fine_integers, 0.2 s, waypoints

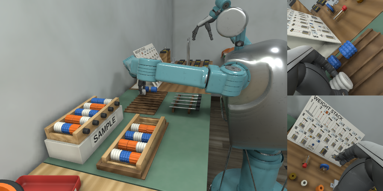R 440 -282 316, 0 0 -100, 100 0 0, 96, tips 15 -12 123, 21 106 124, 4 106 125. L 670 91 44, 0 1 -100, -30 96 1, 16, tips 15 -26 124, 15 -70 125, 6 -44 71. Base. Camera -11 939 447, 58 -73 -37, -80 -60 -7
44038,-28150,31643,22215,22208,0,9600,1503,-1202,12308,2122,10563,12425,404,10632,12533,66961,9061,4415,4697,-31051,-108,1618,1531,-2567,12406,1507,-7016,12504,646,-4354,7122,0,0,0

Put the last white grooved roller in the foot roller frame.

44020,-28154,31659,22217,22202,7,9600,1500,-1198,12309,2123,10560,12426,403,10630,12534,66368,9605,7215,4707,-31055,-106,144,1731,-4667,11807,1801,-5066,11918,646,-4354,6822,-1,5,0
